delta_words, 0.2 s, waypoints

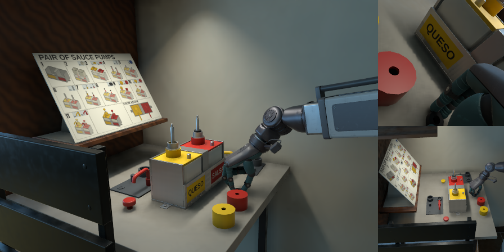R 133 370 805, 0 100 1, -99 0 16, 16, tips 16 31 122, 23 61 123, 7 62 123, -8 30 74, -17 31 66. Base. Camera 388, -1 22 98, 100 3 0

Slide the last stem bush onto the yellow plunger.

R up 28 close 15t501509498i499496499m500493498r500499497l501499496 B500500500
